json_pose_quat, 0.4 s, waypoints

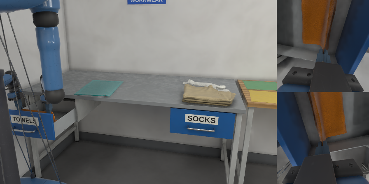R 315 -11 722, 7 8 -99, 100 -1 7, 4. L 316 212 722, 7 -9 -99, -100 1 -7, 4. Base. Camera -1001 -947 1319, 92 24 -30, 25 -97 0
{"right": {"position": [0.315, -0.011, 0.722], "rotation": [0.005, -0.707, -0.705, -0.054], "gripper": 0.004}, "left": {"position": [0.316, 0.212, 0.722], "rotation": [0.005, 0.702, -0.710, 0.055], "gripper": 0.004}, "base": [0.000, 0.000, 0.000]}

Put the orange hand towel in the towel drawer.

{"right": {"position": [0.401, -0.010, 0.657], "rotation": [-0.013, -0.708, -0.704, -0.061], "gripper": 0.000}, "left": {"position": [0.392, 0.214, 0.657], "rotation": [-0.012, 0.704, -0.708, 0.062], "gripper": 0.000}}
